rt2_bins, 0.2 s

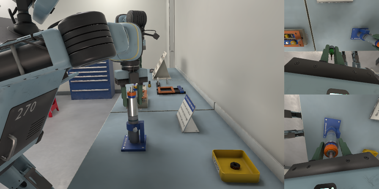R 425 99 171, 0 -1 -100, 91 42 0, 46. L 426 325 275, -1 0 -100, -18 -98 0, 16. Base. Camera 543 -631 386, -11 96 -25, 99 10 -4

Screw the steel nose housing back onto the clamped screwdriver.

0 129 128 128 128 129 213 149 128 128 128 128 128 128 255 128 128 128
